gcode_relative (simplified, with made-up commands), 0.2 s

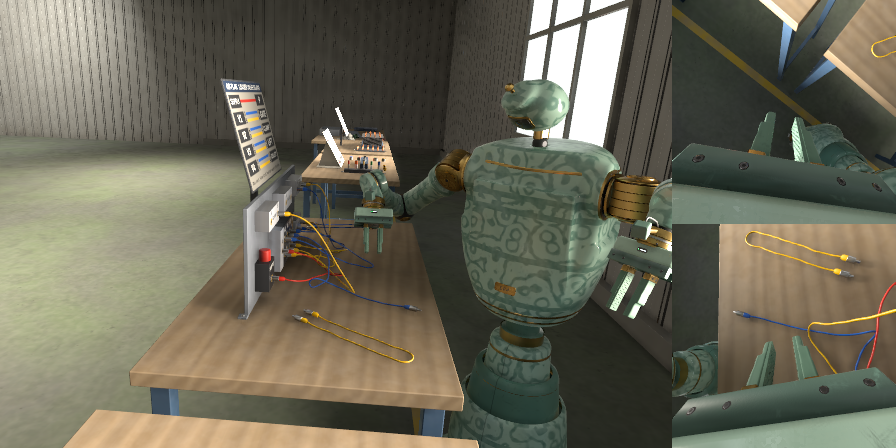R 326 -328 992, 41 42 -81, 73 -68 2, 25. L 386 332 1069, 38 -15 -91, -38 -93 0, 25. Base. Camera 1324 545 1429, -67 -69 -27, -72 69 4

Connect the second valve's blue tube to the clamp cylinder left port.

T1 G91 G1 X0.9 Y23.8 Z-6.2 A-0.2 B0.0 C8.0 S25.3
